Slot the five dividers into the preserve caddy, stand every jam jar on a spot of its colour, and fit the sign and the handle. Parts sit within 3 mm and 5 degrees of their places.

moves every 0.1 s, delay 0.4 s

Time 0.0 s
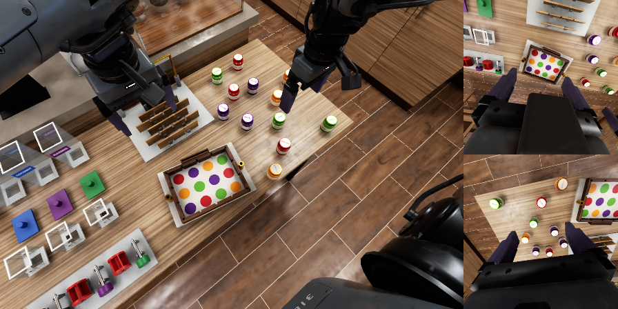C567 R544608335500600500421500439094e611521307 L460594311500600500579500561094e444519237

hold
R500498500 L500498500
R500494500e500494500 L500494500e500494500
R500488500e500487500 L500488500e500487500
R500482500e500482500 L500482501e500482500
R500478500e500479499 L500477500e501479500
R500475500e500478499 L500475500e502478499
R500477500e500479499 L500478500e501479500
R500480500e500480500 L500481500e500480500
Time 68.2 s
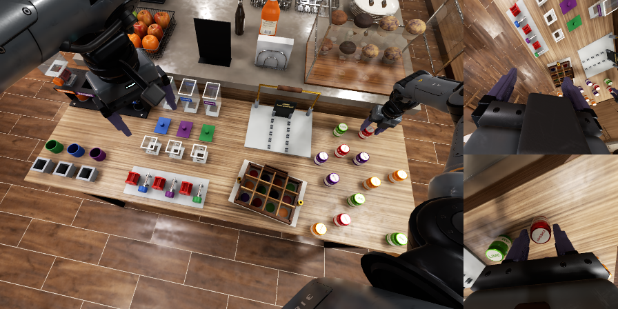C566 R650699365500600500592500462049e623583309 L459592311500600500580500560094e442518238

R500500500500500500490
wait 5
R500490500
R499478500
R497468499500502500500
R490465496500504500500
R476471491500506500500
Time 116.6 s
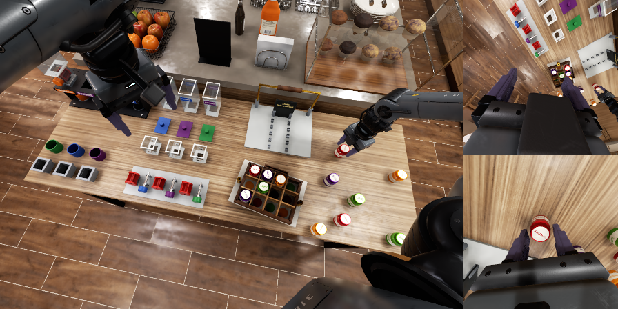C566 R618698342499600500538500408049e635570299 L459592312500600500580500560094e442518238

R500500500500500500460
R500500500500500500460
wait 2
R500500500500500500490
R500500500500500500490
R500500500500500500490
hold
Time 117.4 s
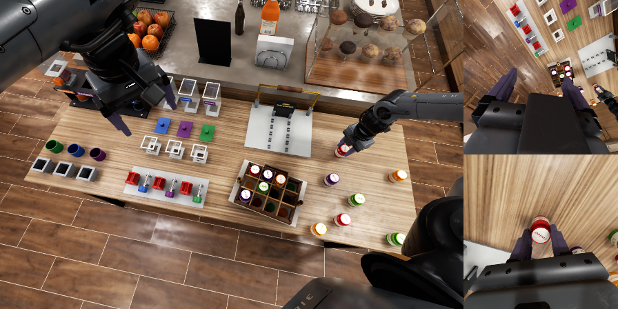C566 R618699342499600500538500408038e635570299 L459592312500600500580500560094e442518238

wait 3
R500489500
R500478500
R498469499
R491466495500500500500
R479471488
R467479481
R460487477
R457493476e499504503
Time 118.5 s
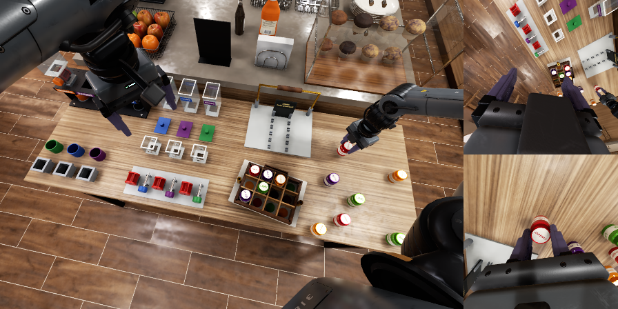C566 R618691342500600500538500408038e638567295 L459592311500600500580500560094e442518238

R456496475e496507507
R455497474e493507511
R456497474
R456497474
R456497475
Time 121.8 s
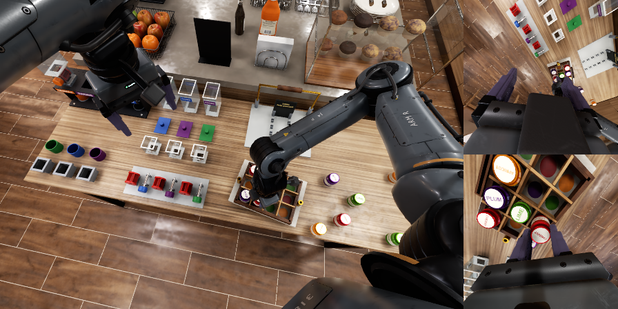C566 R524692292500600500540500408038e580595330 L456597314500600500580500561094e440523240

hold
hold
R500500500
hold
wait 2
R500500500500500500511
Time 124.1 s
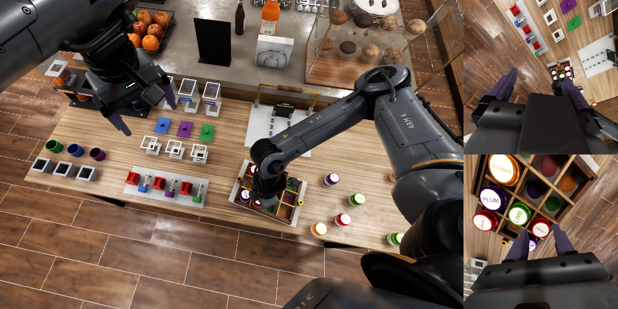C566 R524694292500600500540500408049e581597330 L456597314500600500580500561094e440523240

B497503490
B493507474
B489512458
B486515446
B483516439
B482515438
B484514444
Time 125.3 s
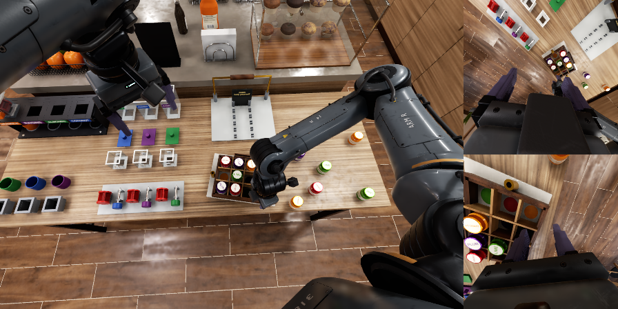C566 R528690289500600499539500408049e586593326 L461593311500600500580500560094e444519238

hold
hold
hold
R503491501
R508483502
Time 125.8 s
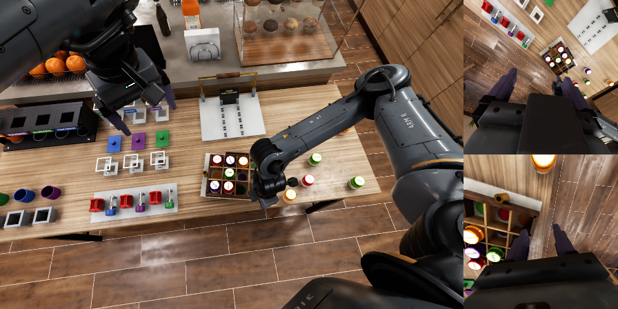C566 R527689292500600500539500408049e585592329 L460592314500600500580500560094e443518241

R521483504
R533486506
R544492508
R548499509
R551502509
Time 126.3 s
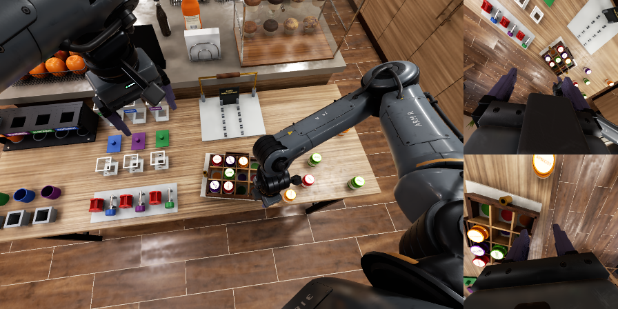C566 R530685293499600500539500408049e588590329 L460592314500600500580500560094e443518241

R551503509
R551503509
R550503510
R550503510
R550504509
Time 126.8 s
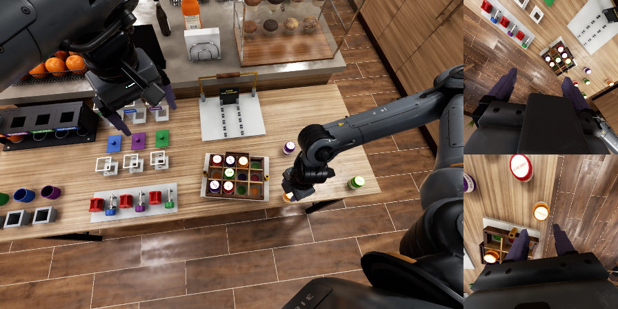C566 R556682298500600499539500408049e616581319 L460592314500600500580500560094e443518241

R550504509e527478461
R550503510e522481463
R550503510e517483467
R551503509
R550504509
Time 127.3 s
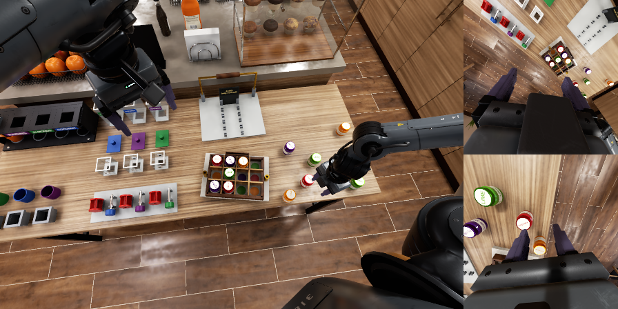C566 R584684302500600499539499408049e640567298 L460592314500600500580500560094e443518241

R549505510501501500500
R545509509
R538513507
R523514504e500505502
R509513502
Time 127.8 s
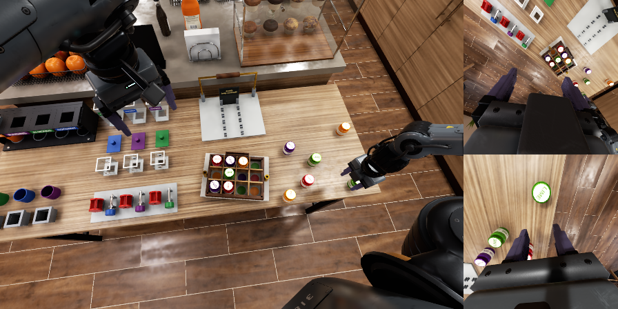C567 R609686306500600500540500408049e645557279 L456592310500600500579500561094e440518237

R501508501
hold
hold
hold
hold
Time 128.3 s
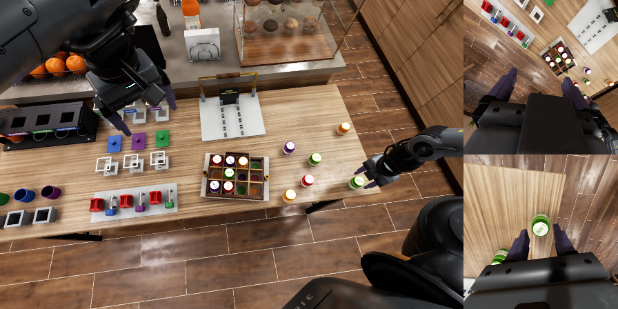C567 R622693308499600500540500408049e645557278 L456592310500600500579500561094e440518237

R500506500
R500513500
R500514500
R500511500
R500506500
R500502500
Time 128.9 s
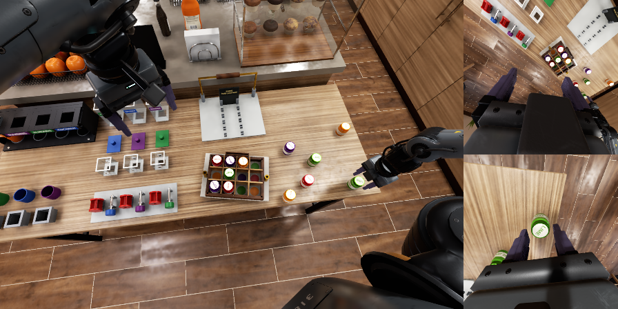C567 R623695308500600500539500408049e645558279 L456592310500600500579500561094e440518237

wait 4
R499500500
hold
hold
hold
R500500501500500500460
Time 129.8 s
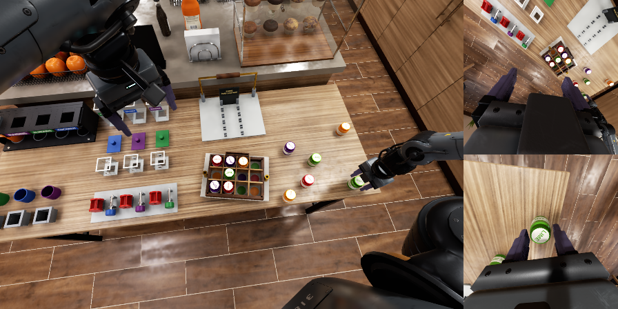C567 R623699308500600500540500408049e643561283 L456592310500600500579500561094e440518237

R500500501500500500460
R500500500500500500460
hold
hold
R500500500500500500460
hold
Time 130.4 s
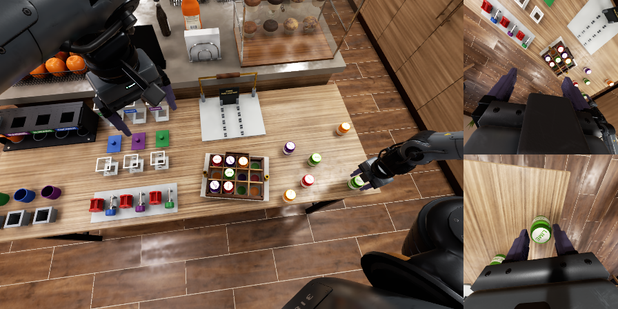C567 R622699308500600500540500408049e643561284 L456592310500600500579500561094e440518237

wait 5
R500489500
R499477500
R497469501500499499500
R490466502500498500500e506486479
R476472504499497500500e503495489
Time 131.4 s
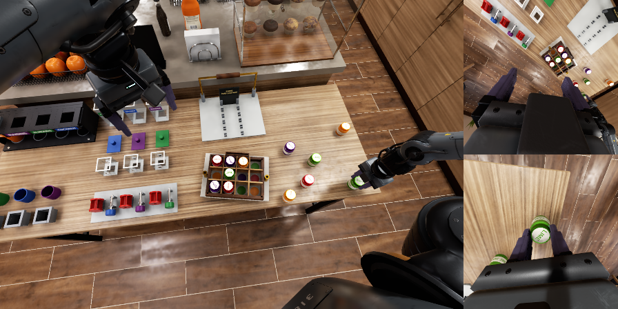C567 R622698308500600500540500408038e643561284 L456592310500600500579500561094e440518237

R463481507499496500500
R453488510500496500500
R450493510500496500500
R448497509500495500500
R447498509500495500500
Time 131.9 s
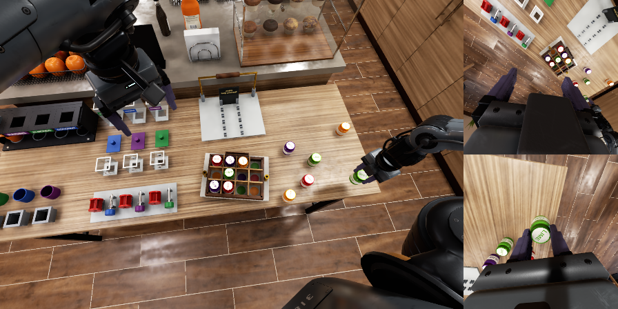C566 R618683312500600500542500409038e649555276 L460593314500600500580500560094e443518241

R448497510500496500500
R448497510500496501500
R448497510500495501500
R448497509500495500500
R448497510500496500500
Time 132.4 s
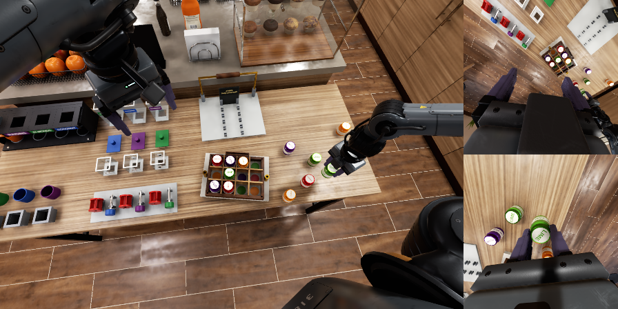C566 R590679317500600500550500413038e644562291 L460592314500600500580500560094e443518241

R449497510500496500500e460516534
R449497509500496500500e457513532
R448497510500496500500
R448499509500495500500
R450501509500495500500
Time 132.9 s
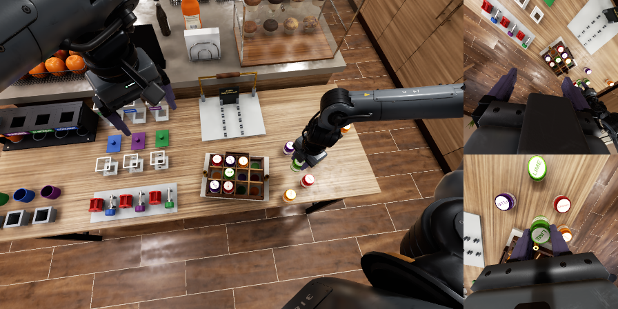C566 R561678323500600500557500418038e628574311 L460592314500600500580500560094e443518241

R459506508500496500500
R470512506
R485515503500499500500
R495514501
R500508500
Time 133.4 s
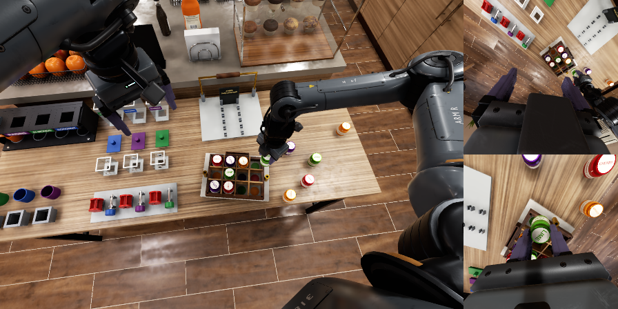C566 R533678328500600500564500423038e603581327 L460592314500600500580500560094e443518241

hold
hold
R500500500
hold
hold
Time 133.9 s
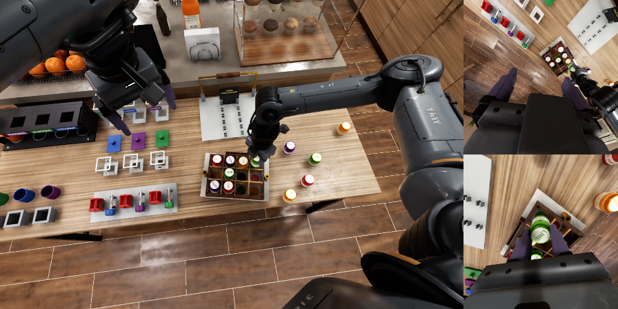C566 R527684329500600500565499424038e593585329 L460592314500600500580500560094e443518241

hold
R500503500
R500508500
R501516500
R501522500
R500522500
R499517500e495504500
R500509500
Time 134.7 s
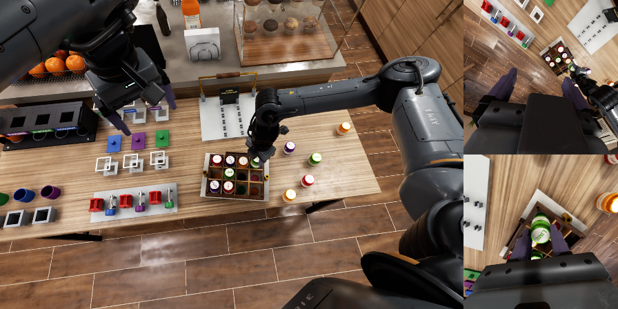C566 R527687329500600500565500424038e593586329 L460592314500600500580500560094e443518241

hold
hold
hold
R500500500
hold
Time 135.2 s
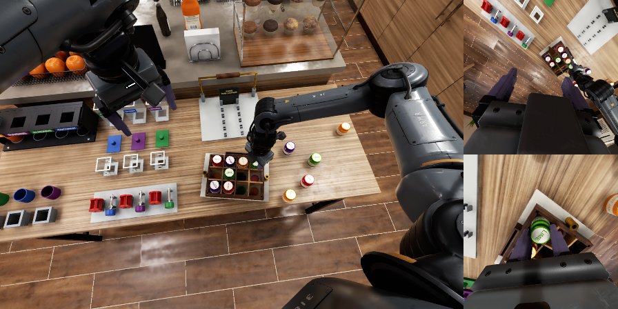C567 R523695326500600499566499425038e587589326 L456592310500600500579500561094e440518237

hold
hold
R500500500500500500511
hold
hold
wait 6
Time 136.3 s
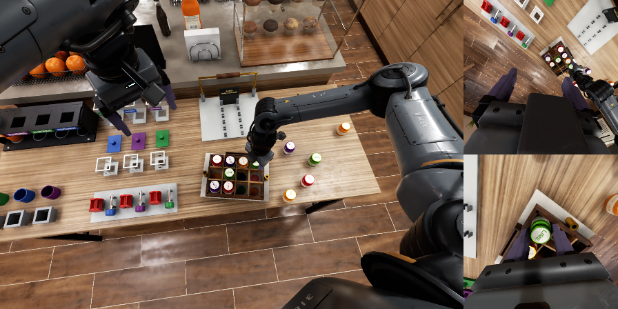C567 R523695326500600500566500425049e587589326 L456592310500600500579500561094e440518237

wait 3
R501492500
R501483500
R502478502
R505477503
R510481506
R518487509
R526494514
R533499518
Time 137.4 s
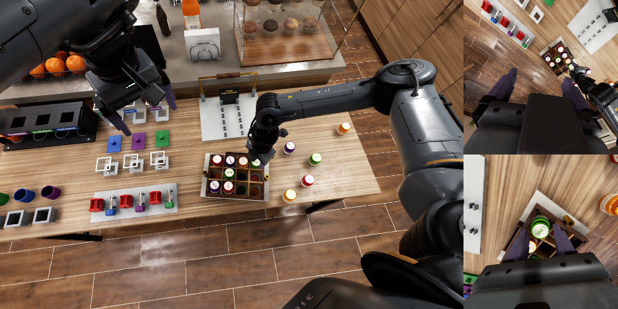C567 R523690326500600500566500425049e589586326 L456592310500600500579500561094e440518237

R538503520
R541506522
R541509522
R539511521
R532513517
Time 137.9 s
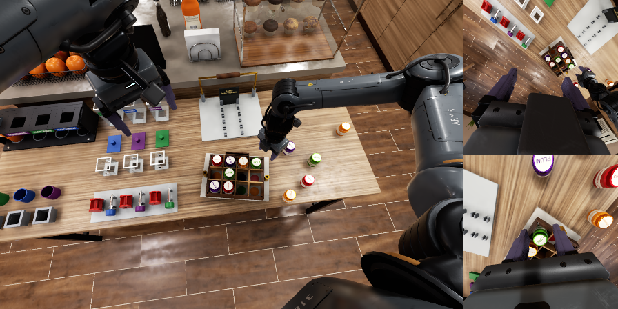C567 R535682333500600500566499425049e600581323 L456592310500600500579500561094e440518237

R524514513
R513514507e502498499
R505512503
R500507501501500500500
R500503499
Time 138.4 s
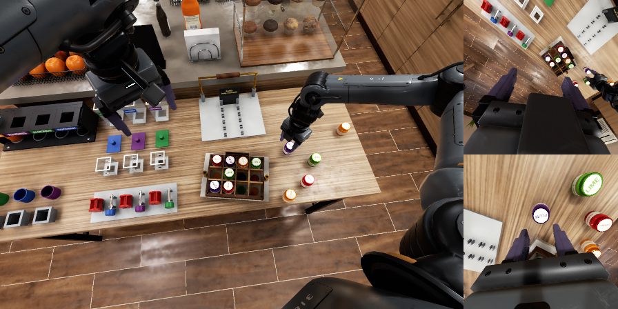C567 R555687343500600499566499425049e612579317 L456592310500600500579500561094e440518237

hold
hold
hold
R500506500
R500513500
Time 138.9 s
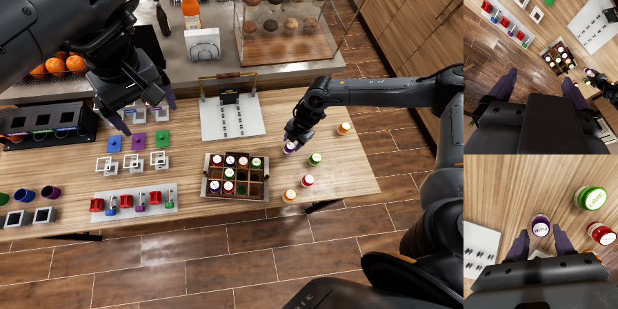C567 R560693346500600500566500425049e612579317 L456592310500600500579500561094e440518237

R500514499
R499511500
R500507500
hold
hold
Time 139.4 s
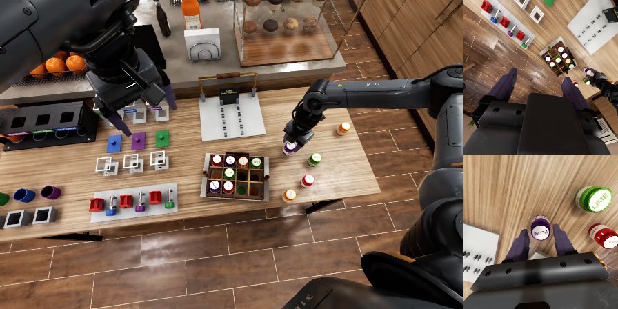C567 R560696346500600500566500425049e611581318 L456592310500600500579500561094e440518237

hold
R499499500500500500460
R500500500500500500460
R500500500500500500460
R500500500
hold
R500500500500500500461
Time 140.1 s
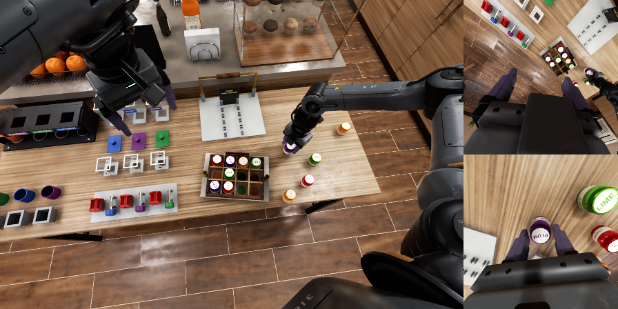C567 R560699346500600500566500425049e610582318 L456592310500600500579500561094e440518237

hold
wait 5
R500489500
R499477500
R497469499
R493467495
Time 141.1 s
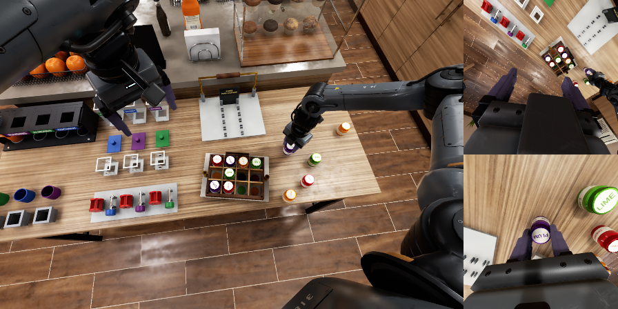C567 R560699346500600500566500425038e610582318 L456592310500600500579500561094e440518237

R483471490
R473478483
R463485477
R458490474
R455493472e470504516
